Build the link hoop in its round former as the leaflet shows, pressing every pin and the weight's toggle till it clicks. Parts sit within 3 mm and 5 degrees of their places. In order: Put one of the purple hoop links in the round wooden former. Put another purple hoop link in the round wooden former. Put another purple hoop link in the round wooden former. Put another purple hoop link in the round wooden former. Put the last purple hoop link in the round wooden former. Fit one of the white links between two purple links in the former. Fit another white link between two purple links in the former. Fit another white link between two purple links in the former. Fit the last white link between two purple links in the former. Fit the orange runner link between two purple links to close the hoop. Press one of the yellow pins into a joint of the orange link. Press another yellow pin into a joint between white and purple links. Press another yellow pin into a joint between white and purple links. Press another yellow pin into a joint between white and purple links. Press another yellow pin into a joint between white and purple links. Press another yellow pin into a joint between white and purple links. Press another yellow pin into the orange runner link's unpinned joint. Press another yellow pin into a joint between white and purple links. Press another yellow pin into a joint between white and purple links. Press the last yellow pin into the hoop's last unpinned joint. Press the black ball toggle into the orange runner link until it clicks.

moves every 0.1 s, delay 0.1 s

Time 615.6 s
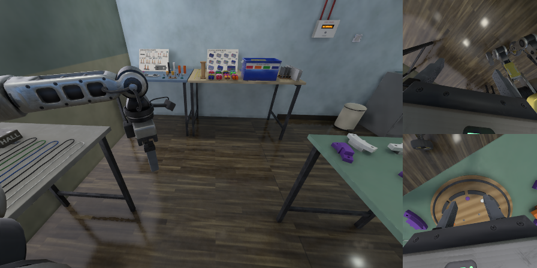C533 R652578268500600499531501595059e624519199 L461575335500600500545499411110e399523306 E527534

B500500556
B500500550
B500500545
R501500499 B500500539
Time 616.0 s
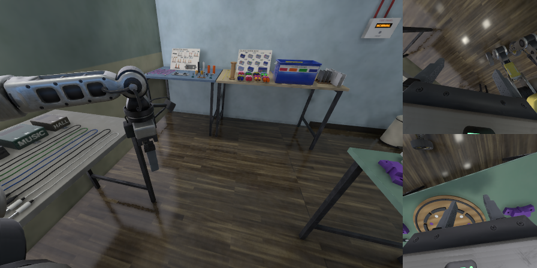C533 R652578268500600499531501595059e624519200 L461575335500600500545499411110e398523305 E527534

L501500500 B500500533
B500500526
B500500520
B500500514
